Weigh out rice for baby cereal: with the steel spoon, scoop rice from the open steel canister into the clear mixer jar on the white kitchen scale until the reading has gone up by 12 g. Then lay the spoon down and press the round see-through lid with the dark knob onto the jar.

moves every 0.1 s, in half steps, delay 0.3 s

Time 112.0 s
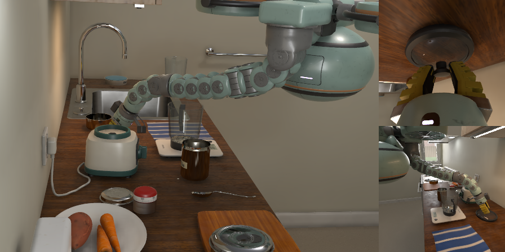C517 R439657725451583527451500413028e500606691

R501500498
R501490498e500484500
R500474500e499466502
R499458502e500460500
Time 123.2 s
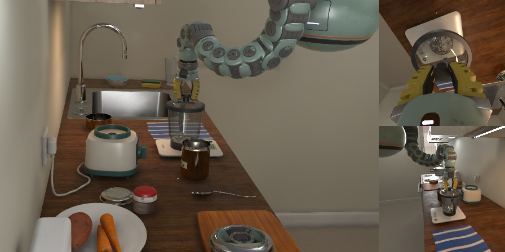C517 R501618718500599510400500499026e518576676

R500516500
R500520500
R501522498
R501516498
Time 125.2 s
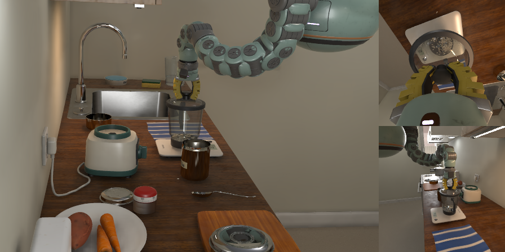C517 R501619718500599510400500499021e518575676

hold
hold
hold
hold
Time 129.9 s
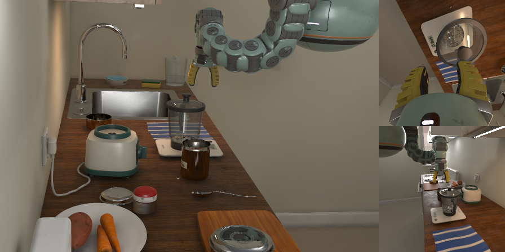C517 R515607720500599511400500499054e519566676

done
